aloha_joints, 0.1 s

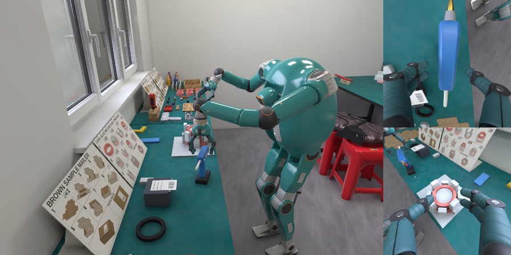R joints -6 56 29 125 84 -67 71, 402 -369 277, 66 45 -60, 57 -82 1, 50, tips 0 -34 146, 12 33 146, -12 33 146. L joints 74 29 -50 67 65 -98 16, 554 110 165, -1 1 -100, -87 50 1, 71, tips 0 45 145, 12 -43 146, -12 -44 147. Torso joints 484. Base. Camera 865 1182 761, -22 -90 -39, -97 25 -4
[1.286, 0.503, -0.871, 1.170, 1.139, -1.713, 0.274, 0.56, 0.000, 0.045, 0.145, 0.012, -0.043, 0.146, -0.012, -0.044, 0.147, -0.106, 0.984, 0.500, 2.182, 1.473, -1.163, 1.236, 0.40, 0.000, -0.034, 0.146, 0.012, 0.033, 0.146, -0.012, 0.033, 0.146, 0.484, 0.000, 0.000, 0.000]

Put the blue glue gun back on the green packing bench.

[1.258, 0.491, -0.883, 1.155, 1.119, -1.677, 0.265, 0.53, 0.000, 0.043, 0.145, 0.012, -0.041, 0.146, -0.012, -0.041, 0.147, -0.106, 0.984, 0.500, 2.182, 1.473, -1.163, 1.236, 0.40, 0.000, -0.035, 0.146, 0.012, 0.032, 0.146, -0.012, 0.034, 0.147, 0.484, 0.000, 0.000, 0.000]
